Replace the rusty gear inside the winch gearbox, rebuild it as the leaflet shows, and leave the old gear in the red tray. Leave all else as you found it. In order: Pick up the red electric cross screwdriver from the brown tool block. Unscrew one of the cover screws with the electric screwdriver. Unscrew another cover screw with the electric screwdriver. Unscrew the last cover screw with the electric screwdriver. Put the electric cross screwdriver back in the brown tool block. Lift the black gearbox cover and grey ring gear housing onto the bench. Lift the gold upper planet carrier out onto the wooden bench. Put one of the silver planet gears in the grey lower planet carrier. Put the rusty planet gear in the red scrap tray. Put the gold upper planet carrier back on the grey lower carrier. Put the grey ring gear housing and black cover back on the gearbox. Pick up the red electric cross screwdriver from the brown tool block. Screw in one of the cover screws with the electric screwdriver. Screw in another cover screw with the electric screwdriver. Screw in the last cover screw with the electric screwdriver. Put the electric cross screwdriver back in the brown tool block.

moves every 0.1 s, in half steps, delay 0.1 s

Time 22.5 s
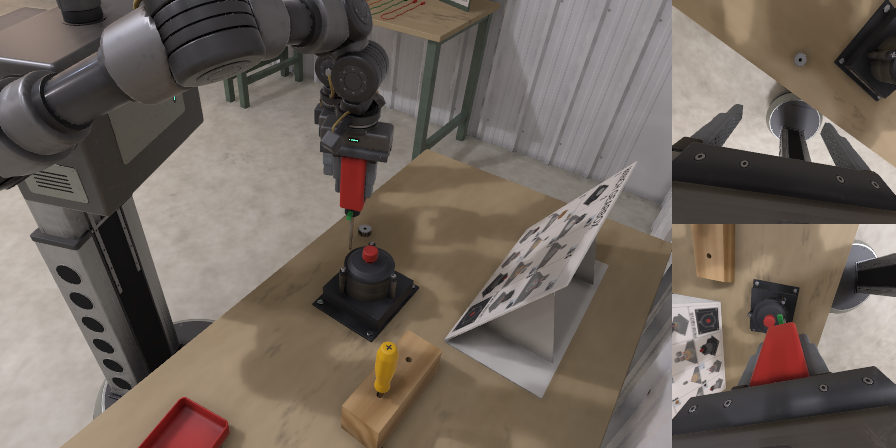C541 R510628420500600500404500526042e467544376 L502650478500600500474500404110e502547530

R557506559
R540510541
R522518520e507514534
R508526505
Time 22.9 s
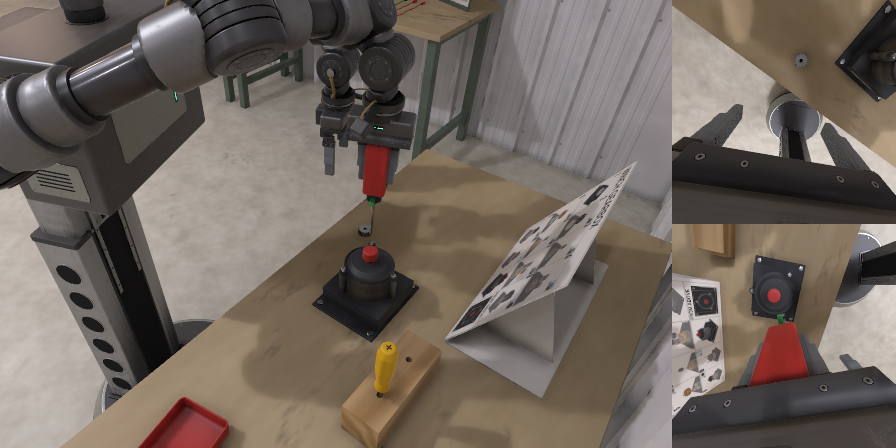C541 R520630431499600500404499526042e470548393 L502650479500600500474500404110e502547530

R501528497
R499526498
R500522500 L500500500
R498520501
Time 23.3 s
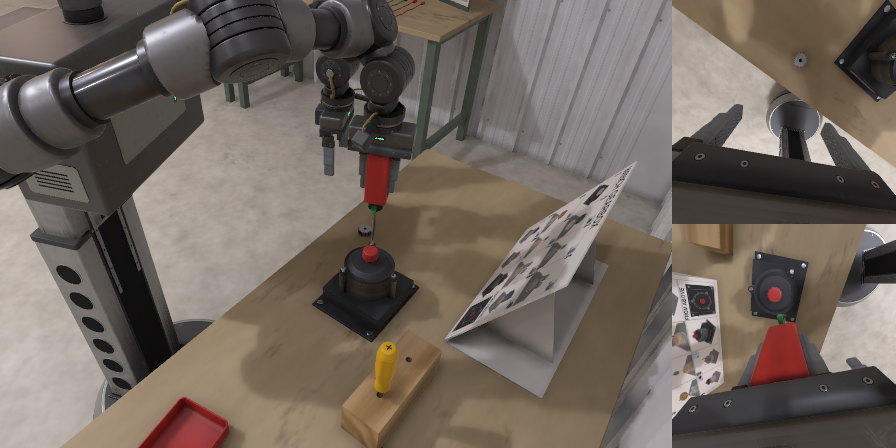C541 R521635431500600500404500526042e471551394 L502650478500600500474500404110e503547530

R498516501
hold
R502514499
hold
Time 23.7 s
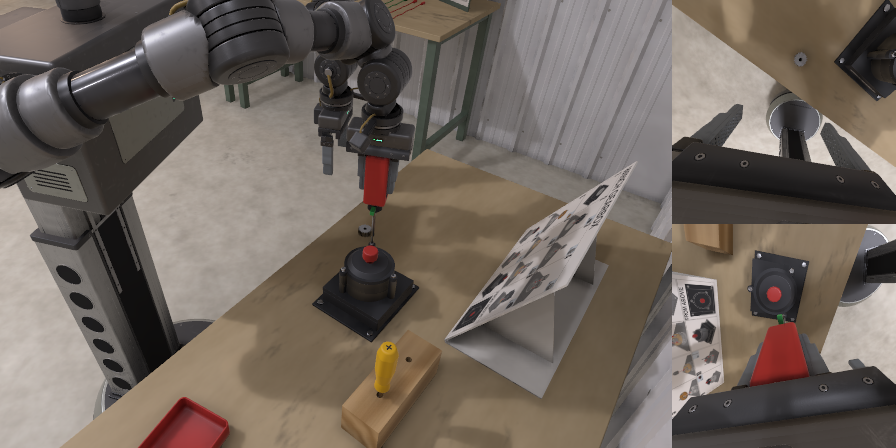C541 R520636431501600500404501527042e472552394 L501650478500600500474500404110e503547530

hold
R500512500
hold
hold
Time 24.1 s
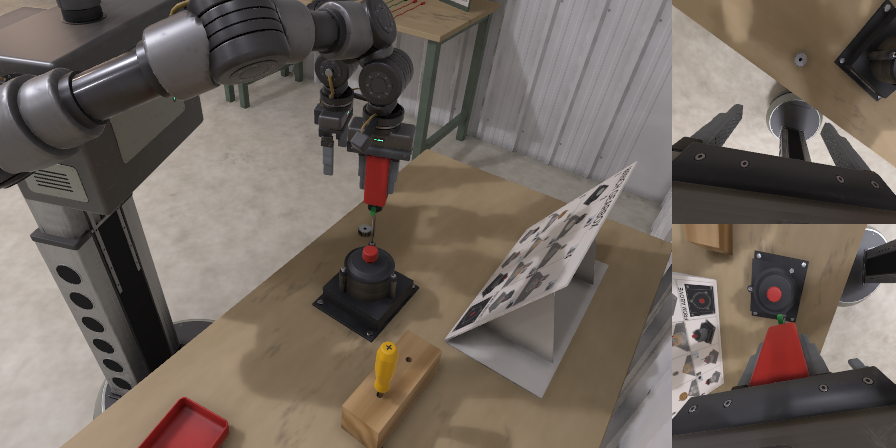C541 R520636431500600500404500527042e472552394 L501650478500600500474500404110e503547530

hold
hold
R500512500
hold
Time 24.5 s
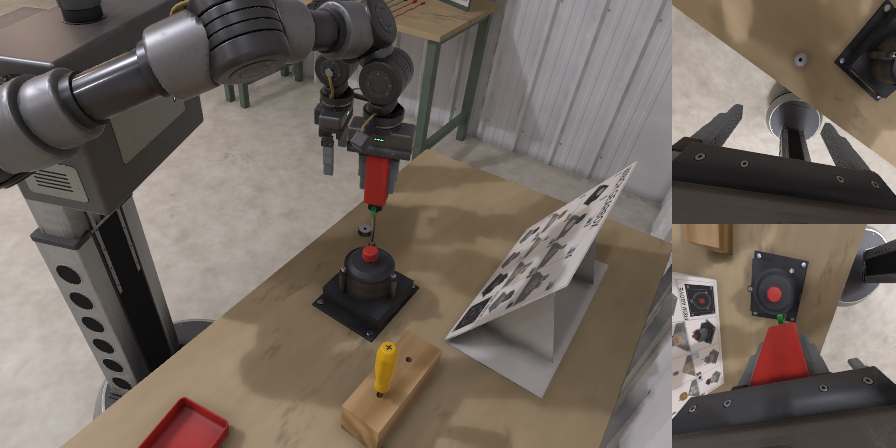C541 R521635431500600500404500527042e472552394 L501650478500600500474500404110e503547530

hold
hold
hold
R500512500
